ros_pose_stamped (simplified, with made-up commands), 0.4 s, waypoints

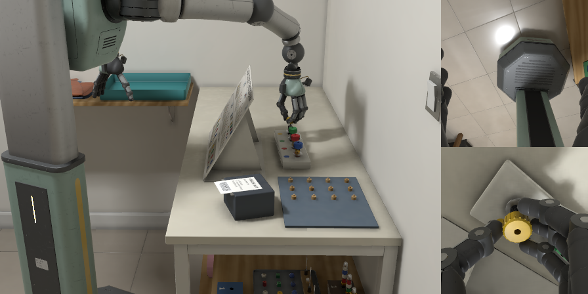R 609 -479 90, -1 0 -100, -36 -93 0, 25, tips 0 -20 144, 23 12 145, 0 23 147, -23 11 144. L 454 171 137, 0 0 -100, 0 -100 0, 126, tips 0 76 145, 23 -74 147, 0 -74 147, -23 -74 147. Base. Camera -1171 -1075 721, 83 41 -37, 44 -90 -1
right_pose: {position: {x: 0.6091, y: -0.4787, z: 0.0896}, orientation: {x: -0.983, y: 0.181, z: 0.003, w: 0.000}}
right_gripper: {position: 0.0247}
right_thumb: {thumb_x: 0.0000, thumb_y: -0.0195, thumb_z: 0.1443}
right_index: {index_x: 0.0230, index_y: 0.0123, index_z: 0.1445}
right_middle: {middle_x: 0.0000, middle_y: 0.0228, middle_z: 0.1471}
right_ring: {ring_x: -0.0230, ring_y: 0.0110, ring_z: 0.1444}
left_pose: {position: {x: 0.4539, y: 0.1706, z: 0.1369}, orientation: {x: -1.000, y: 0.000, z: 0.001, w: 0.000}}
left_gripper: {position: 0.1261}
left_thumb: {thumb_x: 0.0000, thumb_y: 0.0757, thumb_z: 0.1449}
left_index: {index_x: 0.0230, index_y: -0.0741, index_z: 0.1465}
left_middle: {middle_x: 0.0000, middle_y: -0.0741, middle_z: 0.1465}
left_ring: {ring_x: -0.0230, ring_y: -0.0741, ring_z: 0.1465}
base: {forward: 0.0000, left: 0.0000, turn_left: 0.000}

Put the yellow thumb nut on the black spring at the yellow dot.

right_pose: {position: {x: 0.6089, y: -0.4778, z: 0.0834}, orientation: {x: -0.983, y: 0.181, z: 0.003, w: 0.000}}
right_gripper: {position: 0.0101}
right_thumb: {thumb_x: 0.0000, thumb_y: -0.0119, thumb_z: 0.1419}
right_index: {index_x: 0.0230, index_y: 0.0133, index_z: 0.1445}
right_middle: {middle_x: 0.0000, middle_y: 0.0088, middle_z: 0.1433}
right_ring: {ring_x: -0.0230, ring_y: 0.0109, ring_z: 0.1445}
left_pose: {position: {x: 0.4539, y: 0.1705, z: 0.1369}, orientation: {x: -1.000, y: 0.000, z: 0.001, w: 0.000}}
base: {forward: -0.0001, left: -0.0001, turn_left: 0.000}
